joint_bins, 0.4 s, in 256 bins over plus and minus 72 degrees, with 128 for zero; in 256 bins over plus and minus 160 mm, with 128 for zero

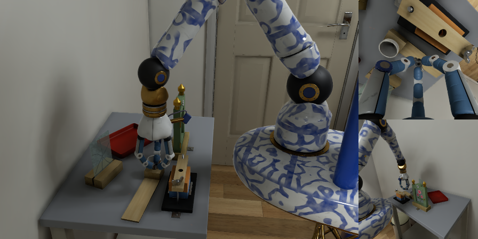R joints -6 29 34 117 -25 40 -54, 397 227 91, 1 1 -100, -34 94 0, 14, tips 0 -15 146, 13 8 146, -13 7 145. Torso joints 525. Base. Camera 29 888 608, 37 -81 -46, -91 -41 0

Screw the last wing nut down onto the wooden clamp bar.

155 114 147 147 131 125 74 19 128 128 128 128 128 128 128 128 128 128 128 128 128
